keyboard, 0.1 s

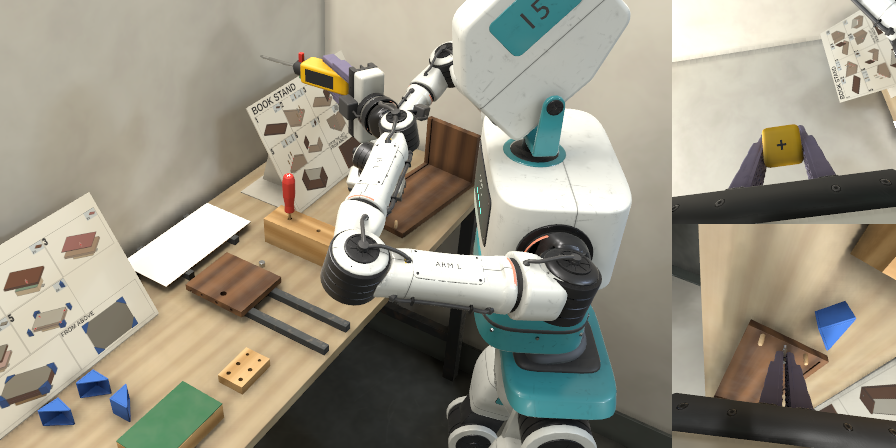R 119 1098 1555, 17 87 47, -94 0 33, 5. L -9 627 1339, -44 0 90, 1 100 0, 42. Base. Camera 1947, 0 59 81, 100 0 0

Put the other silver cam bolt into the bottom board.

R> z14 L> x10
